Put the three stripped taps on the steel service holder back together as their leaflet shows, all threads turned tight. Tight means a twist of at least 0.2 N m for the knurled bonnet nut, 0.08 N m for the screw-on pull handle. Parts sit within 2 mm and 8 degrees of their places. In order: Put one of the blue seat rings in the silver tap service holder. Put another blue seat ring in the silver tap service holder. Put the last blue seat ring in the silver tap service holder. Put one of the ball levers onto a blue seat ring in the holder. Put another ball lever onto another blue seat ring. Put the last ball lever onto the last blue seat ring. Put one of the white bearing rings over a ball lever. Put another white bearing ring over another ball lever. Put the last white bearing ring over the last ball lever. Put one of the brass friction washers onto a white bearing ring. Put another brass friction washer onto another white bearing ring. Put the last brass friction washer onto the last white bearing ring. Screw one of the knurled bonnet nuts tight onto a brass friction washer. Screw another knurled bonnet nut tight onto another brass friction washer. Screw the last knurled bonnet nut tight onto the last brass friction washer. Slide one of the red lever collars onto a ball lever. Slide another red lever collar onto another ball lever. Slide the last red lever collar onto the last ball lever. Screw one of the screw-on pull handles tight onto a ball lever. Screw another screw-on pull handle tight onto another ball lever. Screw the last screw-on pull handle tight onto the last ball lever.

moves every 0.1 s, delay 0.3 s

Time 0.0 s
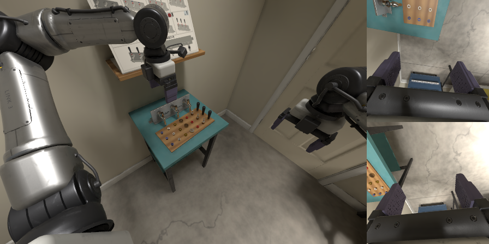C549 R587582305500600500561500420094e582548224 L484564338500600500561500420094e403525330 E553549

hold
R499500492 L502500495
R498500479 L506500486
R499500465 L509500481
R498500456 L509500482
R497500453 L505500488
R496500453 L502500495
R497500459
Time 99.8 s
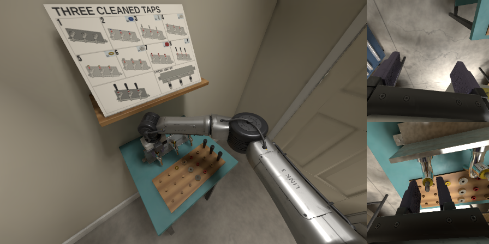C544 R467627324499600500579500561032e548570307 L400565241500600500594500533094e376522163 E481544

R537525488
R537531493
R532532496
R523527498
R513521499
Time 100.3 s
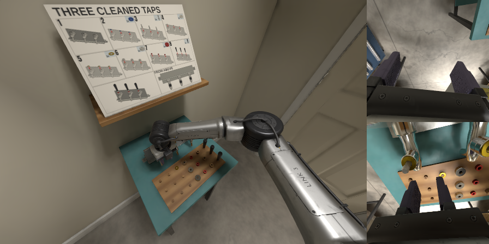C544 R482634322499600500580500560032e564574313 L400565247500600500595500532094e376522169 E481544

R505514500
R502509500
R501504501
R500501501
hold
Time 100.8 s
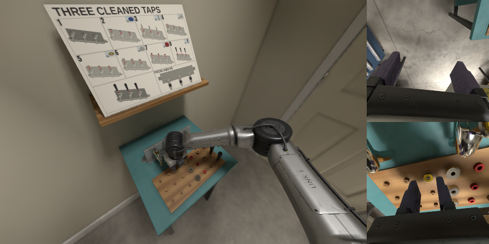C544 R491645321499600500580501560032e570579313 L400565247500600500595500532094e376522169 E481544

hold
hold
R500507500
R499513500
R499514499
R499509499
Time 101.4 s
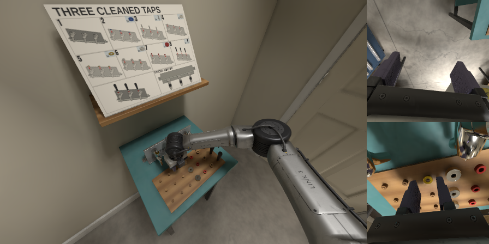C544 R491646322499600500580500560032e570579313 L400565247500600500595500532094e376522169 E481544

R500505500
R500503501
hold
R500501500
hold
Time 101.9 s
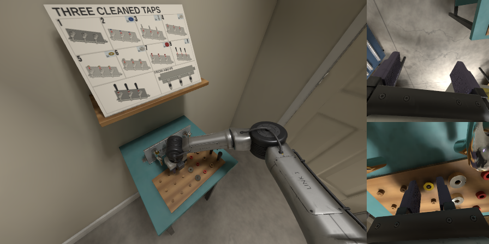C544 R490651321499600500580500560032e569582313 L400565247500600500595500532094e376522169 E481544

hold
R501500500500500499496
hold
hold
hold
hold
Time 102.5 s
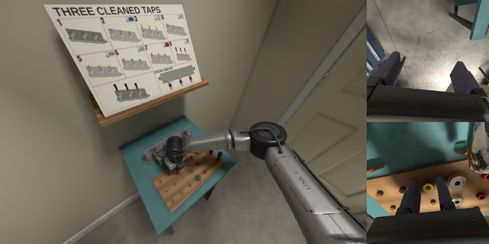C544 R491652321500600500580500560032e568582313 L400565247500600500595500532094e376522169 E481544

R499500500500500501496
hold
R500500500500500500496
hold
R500500500500500500496
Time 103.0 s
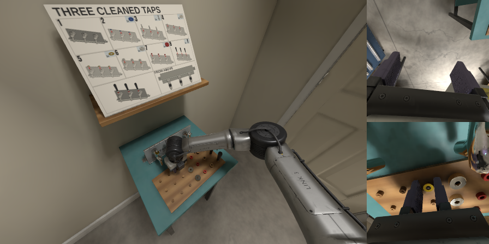C544 R490652321499600500580500560024e569582313 L400565247500600500595500532094e376522169 E481544

hold
R500500500500500500496
R500495500
R500485500
R501472502
R503460507
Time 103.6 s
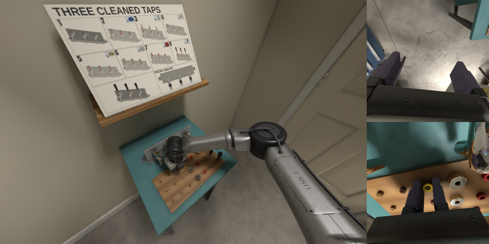C544 R490652321500600500580500560019e569582313 L400565247500600500595500532094e376522169 E481544

R508457517500501500500
R512459528500503500500e512477499
R517467539501505501500e512482499
R519474546502506502500e513485498
R521480549502507502500e511491498
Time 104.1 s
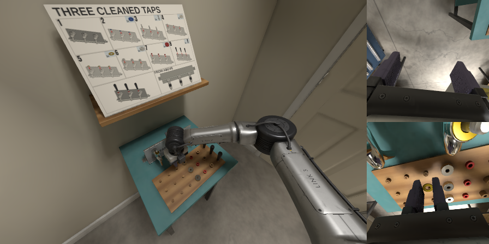C544 R493635326499600500581500559019e573572313 L400565247500600500595500532094e376522169 E481544

R521482549502507501500
R519485545502506501500
R516490539502505501500
R512497529502504501500
R508504518
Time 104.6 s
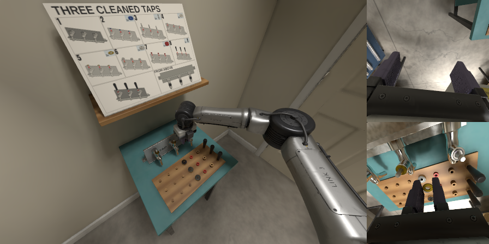C544 R502622345497600503586501551019e576567308 L400565241500600500594500533094e376522163 E481544

R504507509501501500500
R501506503
R500503500
R500502500
R500501500
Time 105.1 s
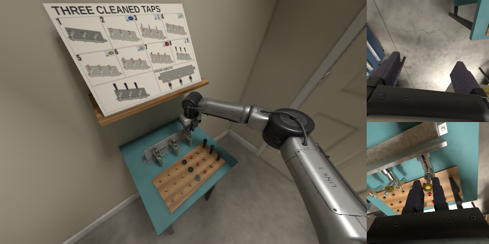C544 R506622356496600505588501547019e576569308 L400565241500600500594500533094e377522163 E481544

hold
hold
R500503500497500498500
R500506500494500496500
R500509500
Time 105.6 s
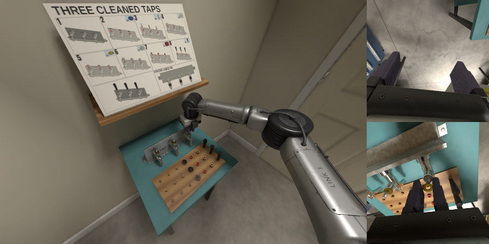C544 R506623356496600505589501546019e575569308 L400565241500600500594500533094e377522163 E481544

R500510500
R501511500
R500509500
R500506500
R499504500
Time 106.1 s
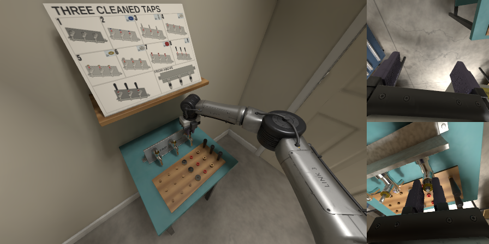C544 R506627356500600500589500546019e572571308 L400565241500600500594500533094e377522163 E481544

hold
R500501500
hold
hold
R500500500500500500520
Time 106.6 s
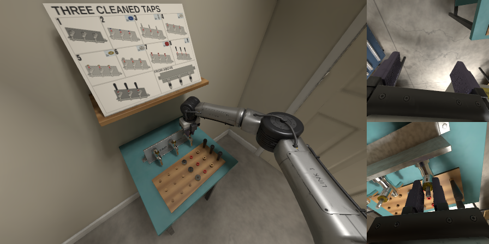C544 R506629356500600500589500546019e572572309 L400565241500600500594500533094e376522163 E481544

hold
hold
hold
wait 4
R500496499
R501489497
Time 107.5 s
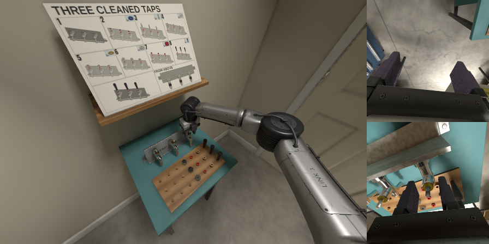C544 R506629356500600500589500546039e572572309 L400565241500600500594500533094e377522163 E481544

R502489491500499500500
R504497481500498499500
R506508470500497499500
R508515459500496500500
R509520452499495500500
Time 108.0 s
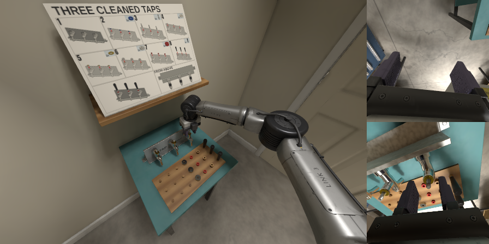C544 R507626352500600500588500548039e575571308 L400565241500600500594500533094e377522163 E481544

R510521448499495500500e527504494
R510522446499495500500e523505495
R510522447500495500500e521508494
R509522449499495500500e517510495
R508520454499496500500e512509496
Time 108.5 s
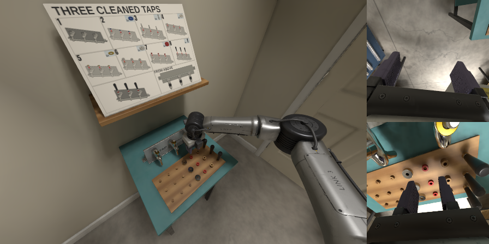C544 R512636328500600500584500555039e588573306 L400565241500600500594500533094e376522163 E481544

R507516463499497500500e508508497
R505511473500498500500e505505498
R503506484500498500500
R501504492
R501502496
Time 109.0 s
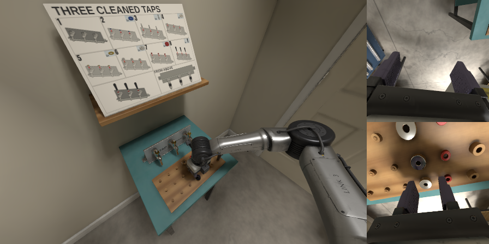C544 R516645307500600500580500560039e594577304 L400565241500600500594500533094e376522163 E481544

hold
hold
hold
R500508500
R500516500
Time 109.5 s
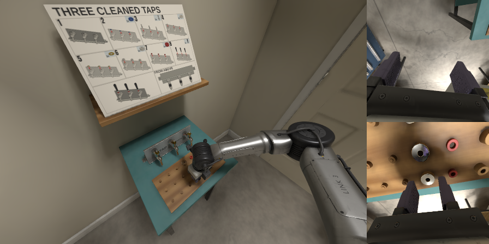C544 R517646309500600500580500560039e596577308 L400565247500600500595500532094e376522169 E481544

R500518500
R499513501
R500508501
R500504500
R500502500
hold
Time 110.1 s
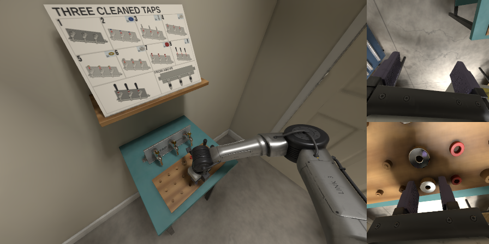C544 R517652309500600500580500560039e595581308 L400565247500600500595500532094e376522169 E481544

R500500500
hold
R500500500500500500461
hold
hold
hold
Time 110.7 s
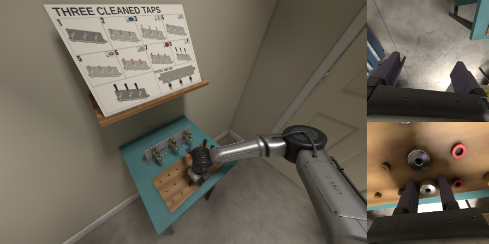C544 R517653309500600500580500560039e594581308 L400565247500600500595500532094e376522169 E481544

hold
hold
hold
hold
R500498500
R500489500
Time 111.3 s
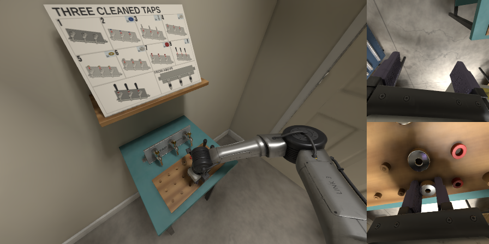C544 R517653309500600500580500560027e594581308 L400565247500600500595500532094e376522169 E481544

R499480502
R493474510
R485474519500500501500
R476472529501500501500
R471471535502500501500
R468469538503500501500e470483507 Le500501500
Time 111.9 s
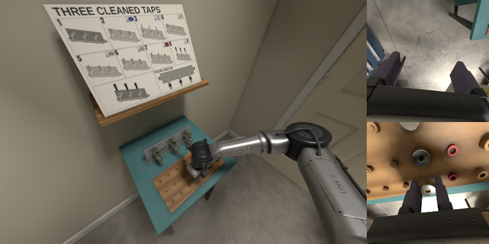C544 R514644313500600500580500560027e593577309 L400565247500600500595500532094e376522169 E481544

R468470539502500502500e470483506
R468469540502500502500 Le500500500
R469470539502500502500
R472474534
R476484529502500501500
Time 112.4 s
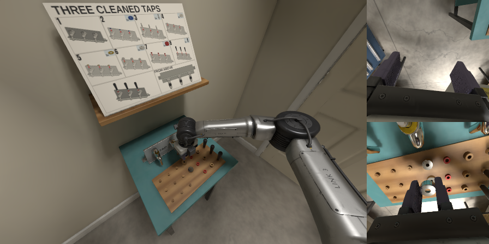C544 R498628327497600502579501561027e577569308 L400565241500600500594500533094e377522163 E481544

R484493520
R490502512
R496506505501500500500
R499505502
hold
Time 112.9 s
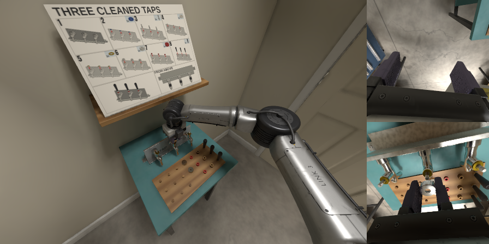C544 R488621345496600505580500560027e565567313 L400565247500600500595500532094e376522169 E481544

hold
hold
R500503500497500498500
R500506500494500496500
R499510500495500496500
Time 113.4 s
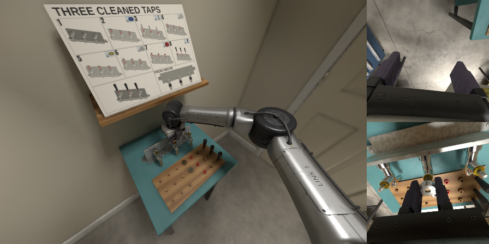C544 R487622346496600505580500560027e565567313 L400565247500600500595500532094e376522169 E481544

R499512500
R500513499
R501511500
R500508500
R500505501
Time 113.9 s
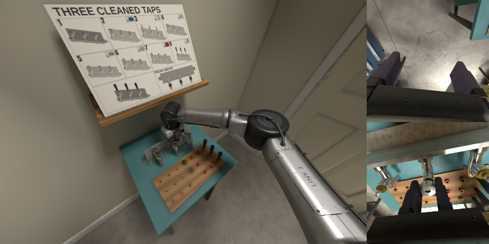C544 R487627345500600499580500560027e561570313 L400565247500600500595500532094e376522169 E481544

R500503500
hold
hold
R500502500500522501500
R500502500500543501500
R500502500500554500500
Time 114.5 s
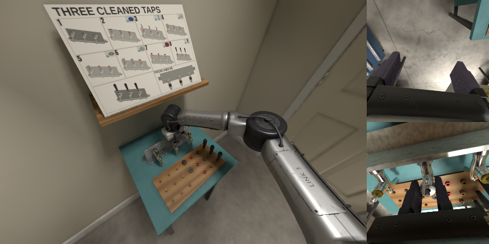C544 R487629346500600500580500560027e561571313 L400565247500600500595500532094e376522169 E481544

R500502500500555500500
R499502500500556500500
R499502500500556500500
R499502500500556500500
R499502500500555500500
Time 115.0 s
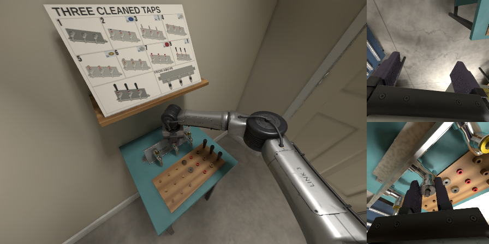C544 R487629346500600500600500498027e561571313 L400565247500600500595500532094e376522169 E481544

R499502500500556501500e500497500
R499502500500555500500
R499502500500556500500
R499502500501556500500
R499502500501556500500
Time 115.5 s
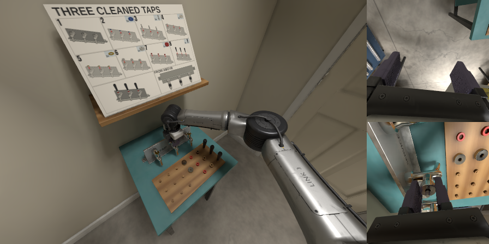C544 R487629346500600500545500411027e561570313 L400565247500600500595500532094e376522169 E481544

R499502501501555500500
R500502501500555501500e499495500
R500502501500556501500
R500502501500556500500
R500502500500556500500
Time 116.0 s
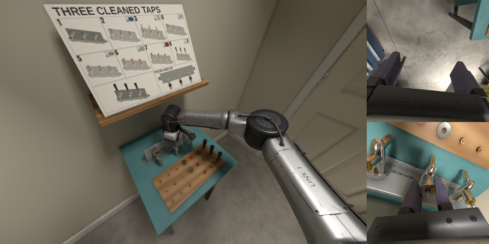C544 R487629346500600500452500412027e561569313 L400565247500600500595500532094e376522169 E481544

R500502500500555500500
R500502500500555500500
R500502500500555500500
R500502500500556500500
R500502500500556500500
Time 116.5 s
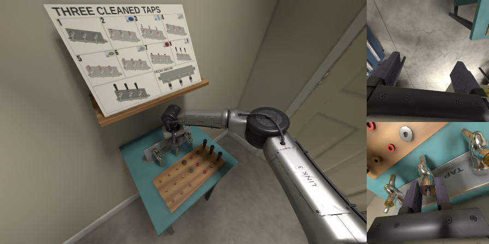C544 R486630340500600500401500490027e560568309 L400565241500600500594500533094e376522163 E481544

R500502500500556500500
R500502500500555500500e498493499
R500502500500556500500
R500502500500556500500
R500502500500552500500
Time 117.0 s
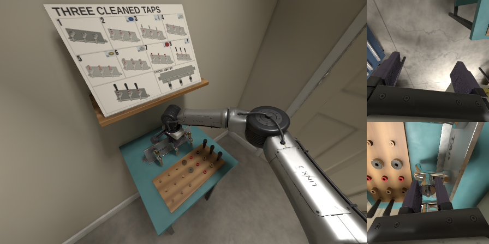C544 R486630340500600500436500577027e559566308 L400565241500600500594500533094e376522163 E481544

R500502500500534500500
R500502500500514500500
hold
hold
R500502500500500500510
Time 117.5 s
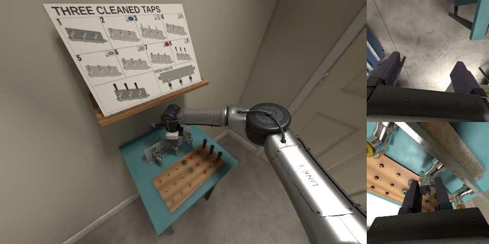C544 R486630341500600500508500600027e559564308 L400565241500600500594500533094e376522163 E481544

R500502500500500500507
hold
hold
R500499500500497500500
R500499500500477500500
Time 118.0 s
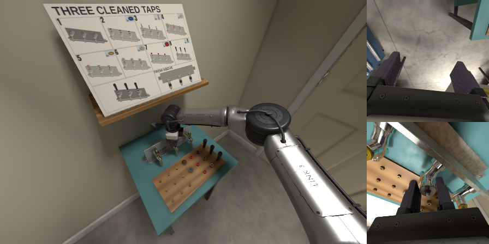C544 R486630340500600500509500600037e559564308 L400565241500600500594500533094e376522163 E481544

R500500500500456500500
R500501500500444500500
R500500500500442500500
R500500500500441500500
R501500500500441500500
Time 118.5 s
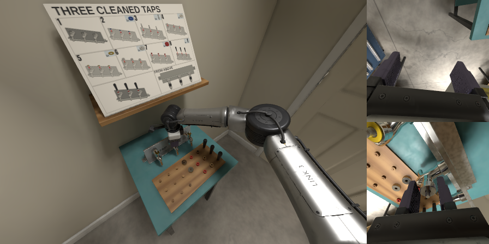C544 R486630340500600500459500591034e559565308 L400565241500600500594500533094e376522163 E481544

R500500500500441500500
R500500500500441500500
R500500500500441500500e501501500
R500500500500441500500
R500500500500441500500
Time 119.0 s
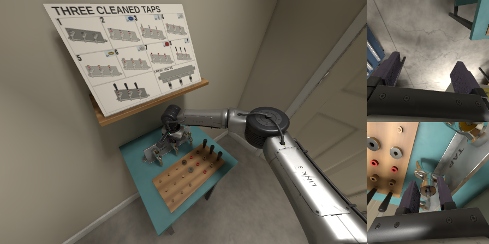C544 R486630340500600500401500510034e560568309 L400565241500600500594500533094e376522163 E481544

R500500500500442500500
R500500500500442500500
R500500500500441500500
R500501500500441500500
R500500500500441500500
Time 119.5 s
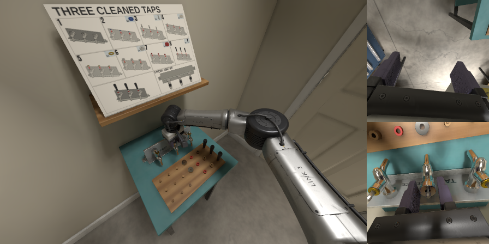C544 R486630340500600500441500419034e560570309 L400565241500600500594500533094e376522163 E481544

R500500500500441500500e500499500
R500500500500442500500
R499500500500442500500
R499500500500441500500
R500500500500441500500
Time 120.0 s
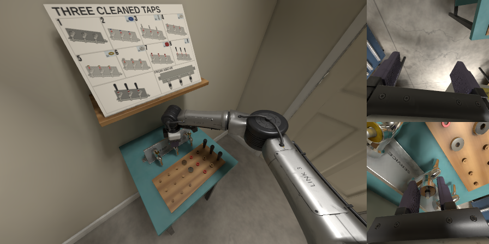C544 R486630341500600500540500408034e561570309 L400565241500600500594500533094e376522163 E481544

R501500500500441500500
R501500500500441500500
R500500500500441500500
R500500500500442499500
R500500500500442499500
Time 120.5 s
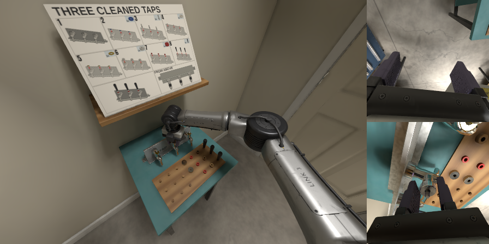C544 R486630340499600500599501489034e561572309 L400565241500600500594500533094e376522163 E481544

R500500500500441500500e499499500
R500500500500445500500
R500500500500465500500
R499500500500486500500
hold
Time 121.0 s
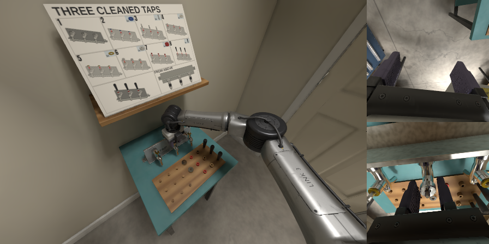C544 R486630341500600500561500579034e561573309 L400565241500600500594500533094e376522163 E481544

R500500500
R501500500500500500466
hold
R500500500
hold
hold
